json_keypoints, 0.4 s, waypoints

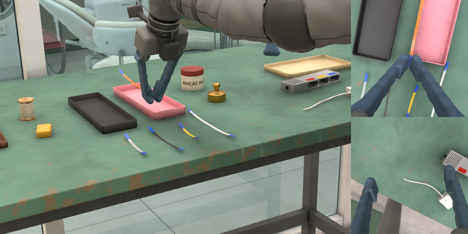R 543 -188 144, 0 0 -100, 9 -100 0, 124. L 759 13 63, 30 -21 -93, -57 -82 0, 4. Camera 205 1074 429, 40 -85 -33, -91 -42 -4
{"right": {"points": [542.7, -187.8, 264.2, 536.5, -116.2, 144.1, 548.9, -259.6, 144.3]}, "left": {"points": [723.2, 38.3, 174.7, 752.2, 3.7, 62.9, 765.5, 23.2, 62.8]}}

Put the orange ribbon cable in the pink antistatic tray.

{"right": {"points": [542.5, -187.8, 264.2, 536.4, -116.0, 144.2, 548.8, -259.5, 144.2]}, "left": {"points": [727.4, -7.5, 162.6, 758.6, -44.8, 52.1, 773.2, -23.2, 52.0]}}
